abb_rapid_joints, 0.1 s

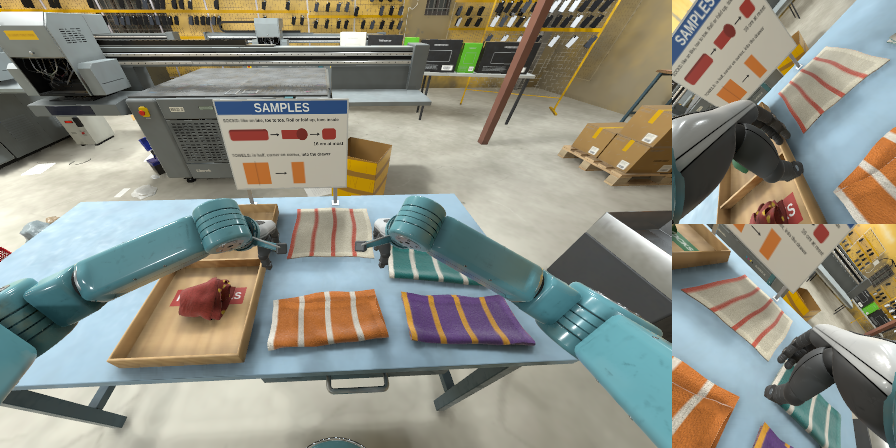R joints 58 29 -58 112 28 -95 61, 510 -109 954, -1 0 -100, 100 0 -1, 40, tips 15 19 125, 21 74 126, 4 74 125. L joints 63 41 -64 117 35 -88 64, 505 161 953, 0 0 -100, -100 0 0, 41, tips 15 -19 124, 21 -75 126, 4 -75 125. Torso joints 321. Base. Head 0 42. Camera 146 2 1383, 74 0 -67, 0 -100 0
T_ROB_R: MoveAbsJ [58.4,28.7,-57.9,112.5,28.1,-94.9,61.0], vmax, fine, tool0;
T_ROB_R: g_MoveTo 39.8;
T_ROB_R: Set_thumb [15.3,19.3,124.7];
T_ROB_R: Set_index [20.8,73.9,125.8];
T_ROB_R: Set_middle [4.0,74.3,125.4];
T_ROB_L: MoveAbsJ [63.0,40.7,-63.6,116.6,35.1,-87.8,64.3], vmax, fine, tool0;
T_ROB_L: g_MoveTo 40.6;
T_ROB_L: Set_thumb [15.3,-19.1,124.2];
T_ROB_L: Set_index [21.2,-74.5,125.6];
T_ROB_L: Set_middle [4.1,-74.7,125.2];
Set_torso [320.7];
Set_base [0.0,0.0,0.0];
Set_head [0.0,42.1];

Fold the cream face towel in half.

T_ROB_R: MoveAbsJ [58.3,29.1,-57.7,112.5,28.3,-94.6,60.8], vmax, fine, tool0;
T_ROB_R: g_MoveTo 40.0;
T_ROB_R: Set_thumb [15.5,19.0,124.7];
T_ROB_R: Set_index [20.7,74.1,125.8];
T_ROB_R: Set_middle [4.0,74.0,125.6];
T_ROB_L: MoveAbsJ [63.1,40.3,-63.7,116.4,35.0,-88.1,64.3], vmax, fine, tool0;
T_ROB_L: g_MoveTo 41.0;
T_ROB_L: Set_thumb [15.5,-18.7,124.2];
T_ROB_L: Set_index [21.2,-74.6,125.6];
T_ROB_L: Set_middle [4.3,-74.3,125.2];
Set_base [-3.1,14.3,0.0];
Set_head [0.0,42.0];
